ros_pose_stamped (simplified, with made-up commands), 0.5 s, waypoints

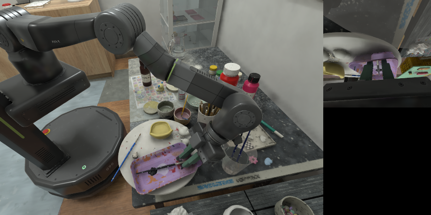R 109 -658 81, -46 40 -79, -65 -76 0, 19. Camera -100 -757 548, 54 45 -71, 58 -81 -7
pose: {position: {x: 0.1093, y: -0.6583, z: 0.0806}, orientation: {x: -0.888, y: 0.330, z: 0.300, w: 0.113}}
gripper: {position: 0.0191}

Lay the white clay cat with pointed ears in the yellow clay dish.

pose: {position: {x: 0.1248, y: -0.6643, z: 0.1237}, orientation: {x: -0.912, y: 0.283, z: 0.278, w: 0.102}}
gripper: {position: 0.0391}
